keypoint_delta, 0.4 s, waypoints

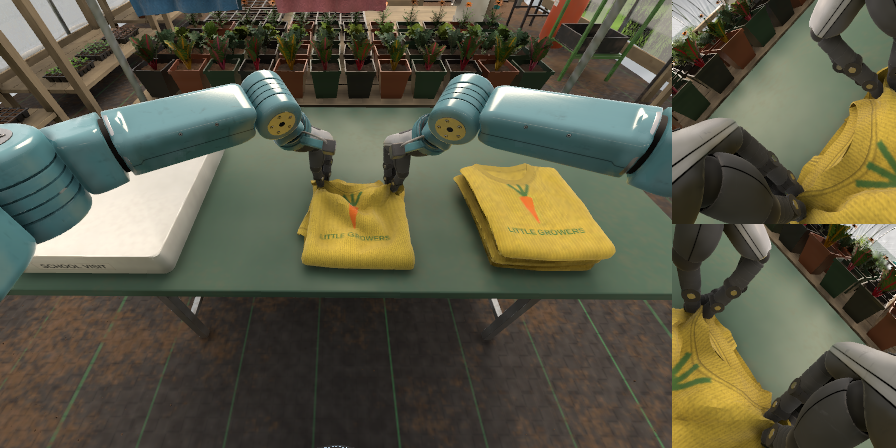R 115 397 442, -5 100 -9, -28 7 96, 0, tips 15 36 124, 22 49 125, 5 52 125. L -29 396 455, 6 100 -8, -34 -6 -94, 0, tips 15 -39 125, 22 -52 126, 5 -52 124. Base. Head 0 50. Camera 436, 0 77 64, 100 0 0

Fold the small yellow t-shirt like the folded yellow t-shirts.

R500482499t504532485i497478489m500490495 L500483499499500500499500500t504464482i498524488m500510495 E500500
